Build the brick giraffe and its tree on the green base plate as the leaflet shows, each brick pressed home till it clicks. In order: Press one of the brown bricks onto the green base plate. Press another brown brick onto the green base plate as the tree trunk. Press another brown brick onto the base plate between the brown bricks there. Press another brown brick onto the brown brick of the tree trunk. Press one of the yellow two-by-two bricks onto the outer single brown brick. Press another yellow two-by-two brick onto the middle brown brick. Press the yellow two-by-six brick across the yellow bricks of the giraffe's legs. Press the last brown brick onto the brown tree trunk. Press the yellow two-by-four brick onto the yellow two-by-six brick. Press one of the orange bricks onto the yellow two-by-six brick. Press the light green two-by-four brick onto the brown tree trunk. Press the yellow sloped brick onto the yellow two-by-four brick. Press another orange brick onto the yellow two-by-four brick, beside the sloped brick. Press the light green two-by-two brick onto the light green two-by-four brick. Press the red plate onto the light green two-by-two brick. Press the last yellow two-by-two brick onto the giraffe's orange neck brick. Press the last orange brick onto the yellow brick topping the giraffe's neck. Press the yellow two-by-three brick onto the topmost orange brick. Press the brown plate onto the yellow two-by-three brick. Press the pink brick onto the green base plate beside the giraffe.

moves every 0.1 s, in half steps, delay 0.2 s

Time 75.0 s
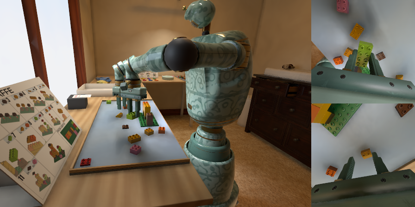C517 R449579479500600500472500404048e479519545 L478569427502600491419507558030e516500371

L526494542498536500500
L526498542498536500500
R502500500500500500500 L528500541498534500500
L528500541498534500500
L529500543498536500500
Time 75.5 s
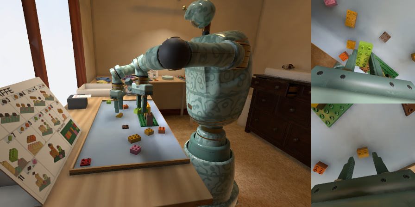C517 R447582479499600500479500402048e480521543 L485568438498599489443508581030e512500377

L527504544496536501500
L526508542496534501500
L526514538498532500500
L522520530500528500500
L512514518500516500500
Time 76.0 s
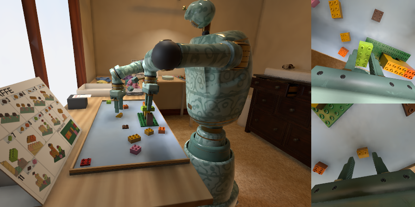C517 R447582479499600500479500402048e480521543 L492570449493599487472510596030e507502386

hold
hold
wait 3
L504500499
hold
hold
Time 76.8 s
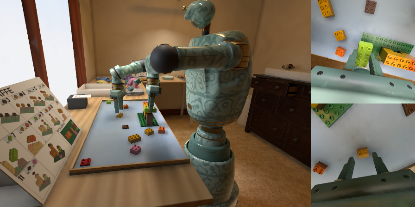C517 R447582479499600500479500402048e480521543 L494571452493599488479510597030e506504387

hold
R500514500 L500506502
R502528500 L500512500
R502530500 L499510496
R502524500 L497504494
R500514500 L497500494
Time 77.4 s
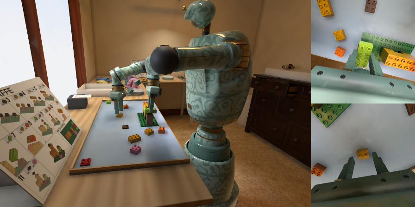C517 R447586479500600500479500402048e480524542 L494573452493599488479511597030e506506387

R500506500500500500460 L497502494502500500500
R502502500500500500460 L499504496513500493500
R502500500500500500460 L500506498522500486500
R500500500500500500490 L500508500518500488500
R500500500500500500490 L502512502
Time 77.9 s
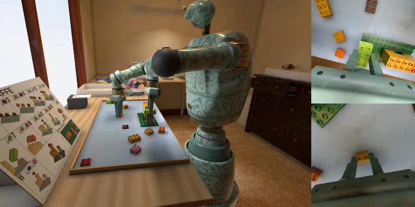C517 R447589479499600500479500402030e481525542 L493574451497600495480505598030e509509382

R500500500500500500490 L502516502
L502514500
L500516500
hold
hold
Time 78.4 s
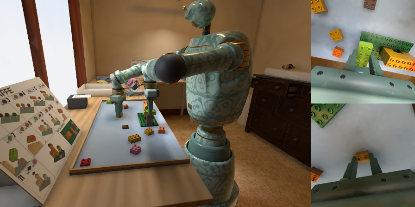C517 R447589478499600500479500402030e481525542 L493575451500600500480500598030e510511381

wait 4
R498500500
hold
hold
L502508500
L502502500500500500518
L502500500
hold
hold
hold
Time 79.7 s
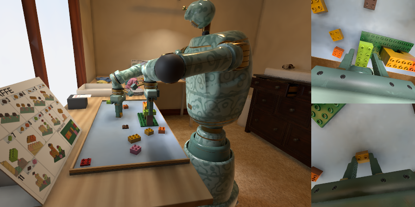C517 R446589478500600500479500402030e481525542 L494575451500600500480500598048e510511381

hold
R508478500500512500500 L504470497500504500500
R516456499498524498500 L510444490500508500497
R522448500496530499500 L529454470500512500500
R529454501495532497500 L547480448500516500500
R535460499497534496500 L555504434500518500500
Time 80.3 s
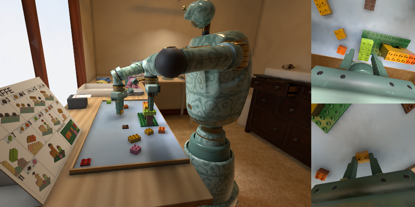C517 R449582478500600498465498406030e480521545 L496567447500600500485500599045e512505377

R539464501497536496500 L557524434500518498500
R545468500496536499500 L545548449498518498500
R547472501496536499500 L528566468498518500500
R547476501495536497500 L513566485500514500500
R547476501496536499500 L507554495500510500500
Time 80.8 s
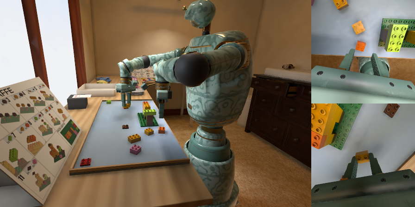C517 R460572478499600494436495424030e479514552 L508576433500600500502500600045e525512363

R549478501496536499500 L504530499
R549480501496534499500
R549482501496534499500 L500500500500500500500
R549482501496536501500 L500500500
R549484501496536501500
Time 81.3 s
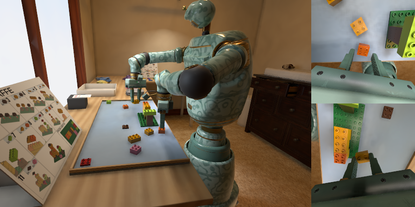C517 R473567478497599489414492450030e479509557 L509583432500600500507500600045e527518363

R549488503496536501500
R547498503496532501500
R543506500496528501500
R526506499498516500500
hold
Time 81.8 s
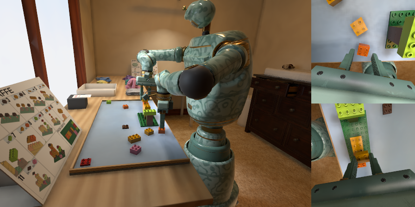C517 R486565479491599487403489479030e479505557 L509583432500600500507500600045e527518363

hold
hold
R500506500 L500514500
R500512500 L500530500
R499510496 L500532500
